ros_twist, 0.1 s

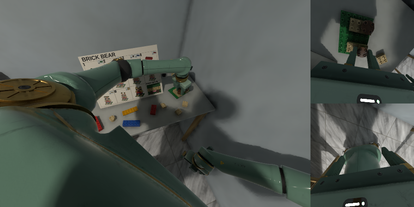R 321 -70 636, 0 0 -100, 0 -100 0, 110. L 598 219 808, 18 -4 -98, -26 -97 -1, 30. Base. Head 40 54. Camera 141 47 1313, 44 37 -81, 64 -77 0

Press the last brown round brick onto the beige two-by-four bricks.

right_twist: {linear: {x: 0.000, y: 0.000, z: 0.000}, angular: {x: 0.00, y: 0.00, z: 0.00}}
right_gripper: {position: 0.110}
left_twist: {linear: {x: 0.000, y: -0.001, z: -0.016}, angular: {x: 0.00, y: 0.00, z: 0.00}}
left_gripper: {position: 0.021}
cmd_vel: {linear: {x: 0.000, y: 0.000}, angular: {z: 0.00}}
head: {pan: 0.00, tilt: 0.00}
